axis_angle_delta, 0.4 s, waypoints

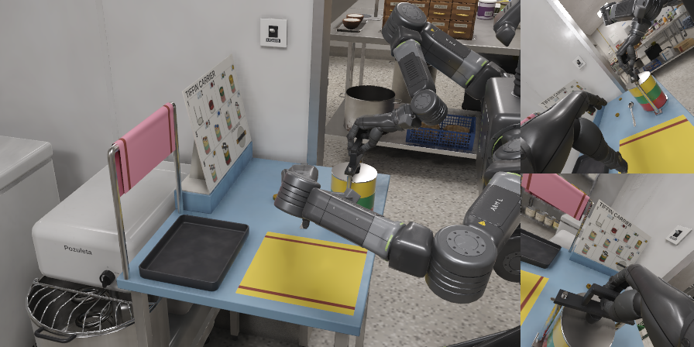R 384 -39 1028, 37 3 -93, 90 -25 35, 0, tips 16 45 122, 24 54 125, 5 49 123, -10 44 56, -22 42 51. L 449 249 1029, 9 -49 -86, -15 85 -50, 96, tips 15 12 123, 21 -106 124, 4 -106 125, -13 -107 122, -28 -104 102. Base. Camera 234 1314 1642, 26 -85 -45, -96 -29 0

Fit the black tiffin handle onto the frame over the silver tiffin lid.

right position: -0.1 0.0 -0.5; rotation: -0.57 -0.82 -0.04 0.2; thumb: 0.1 0.7 -0.3; index: -0.1 -0.2 0.0; middle: 0.0 -0.4 -0.1; ring: 0.0 0.0 0.0; little: 0.1 -0.1 0.1
left position: 0.0 0.0 0.0
base: 0.0 0.0 0.0
